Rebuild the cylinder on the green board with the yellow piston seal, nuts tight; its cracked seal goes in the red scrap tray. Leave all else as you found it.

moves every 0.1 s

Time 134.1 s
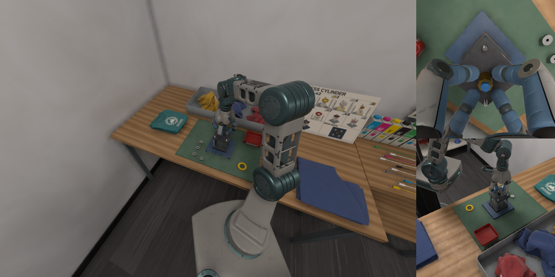C550 R519639385500600500408501538032t500474657i526500657m500526658r474500658e547548324

R500507500
R500504500
hold
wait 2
Rt500504500i496500500m500495500r506500500
hold
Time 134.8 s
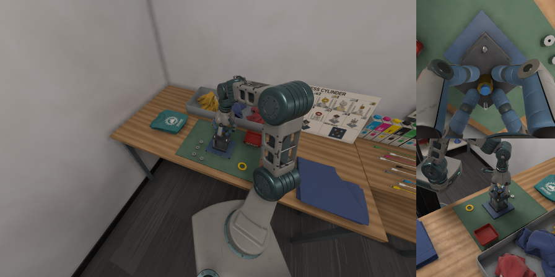C550 R519641385500600500408500538028t500476657i524500657m500524658r476500658e547548324

Rt500504500i496500500m500495500r506500500
Rt500504500i496500500m500495500r506500500
Rt500504500i496500500m500495500r506500500
Rt500504500i496500500m500495500r501500499
Rt500499500i496500500m500500499r500500499
Rt500505498i493500497m500492496r510500495
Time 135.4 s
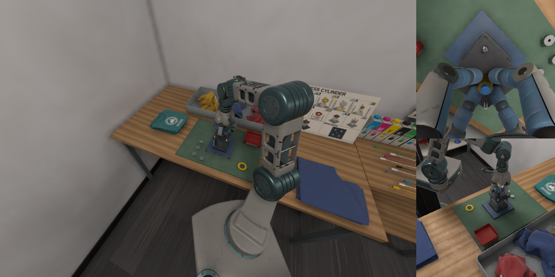C550 R519641385500600500408500538020t500480658i519500658m500519658r480500658e547548324

Rt500513493i481500490m500479488r524500488
Rt500518490i476500485m500473484r530500483
R500498500r528500484
R500493500
R500490500
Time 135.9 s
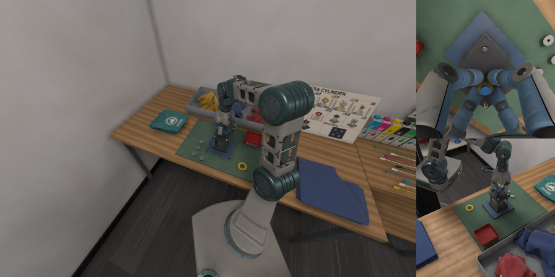C550 R519639385500600500408500538016t500482656i517500657m500517657r482500658e547548324

R500489500t500518490i474500483m500471482r531500481
R500488500t500517491i475500485m500473484r529500483
R500488500t500519489i472500481m500470480r532500479
R500488500t500521487i469500478m500467477r535500476
R500489500t500522487i468500477m500465476r537500475
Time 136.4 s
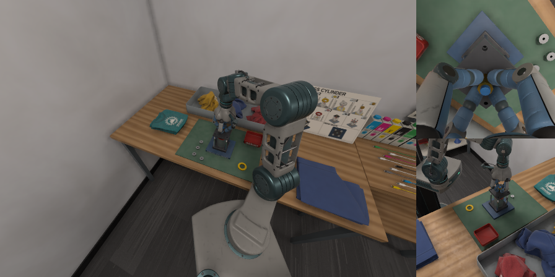C550 R519634385500600500408500538015t500483656i517500656m500517657r483500658e548547322

R499486502501510500500
R497480506500527500500
R491481518500540500500
R484490533500545500500
R478499544500547500500
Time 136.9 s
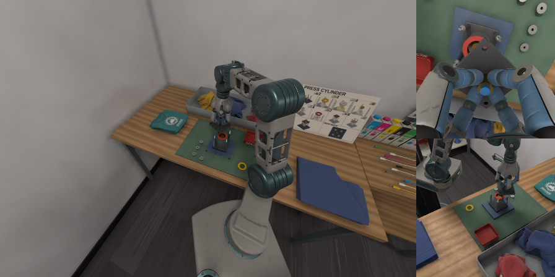C550 R515627395500600500446500584015t500483656i517500656m500517657r483500658e543548327

R477503548500548500500
R477505548501548500500
R477505547501548500500e473526542
R477511545501543500500
R480522541501534500500
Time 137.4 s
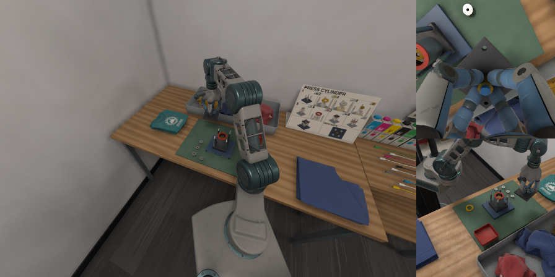C550 R502631420500600499526501597015t500483656i517500656m500517657r483500658e527561350

R483534534501522500500
R487544526
R491549520
R493551516
R495547512
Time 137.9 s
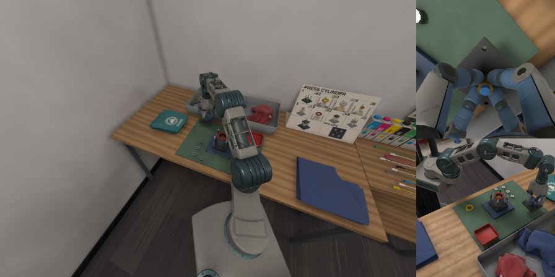C550 R497656431500600499539501592015t500483656i517500656m500517657r483500658e519578364

R497539506i468500477m499466476
R499527502
R500516500501500500500m499466476
R501509499m499466476
R501507499m499466476
